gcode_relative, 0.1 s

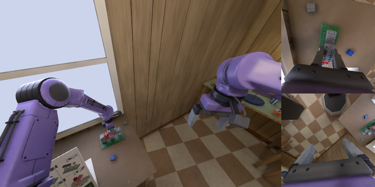R 373 -201 489, 0 0 -100, 0 100 0, 94. L 501 284 131, 0 0 -100, -83 -56 0, 30. Base. Camera 136 11 794, 78 10 -61, 13 -99 0

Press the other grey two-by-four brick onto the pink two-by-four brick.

T2 G91 G1 X0.1 Y0.0 Z-1.9 A0.0 B0.0 C0.0 S20.3
